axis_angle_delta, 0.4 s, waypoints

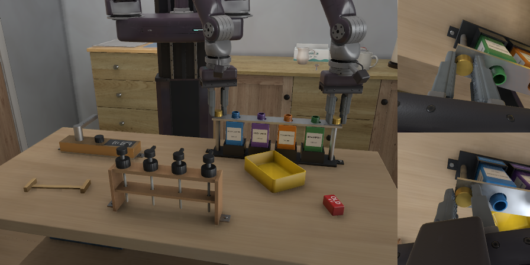R 409 123 130, 0 0 -100, -16 99 0, 23. L 480 430 129, 0 0 -100, -6 -100 0, 24. Base. Camera 1367 83 453, -93 -2 -38, -1 100 -2

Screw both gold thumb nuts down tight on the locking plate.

right position: 0.0 -0.1 0.0; rotation: 0.00 0.00 -1.00 42.0; gripper: 1.7
left position: 0.0 0.1 0.1; rotation: 0.00 0.00 -1.00 41.7; gripper: 1.6
base: 0.0 0.0 0.0
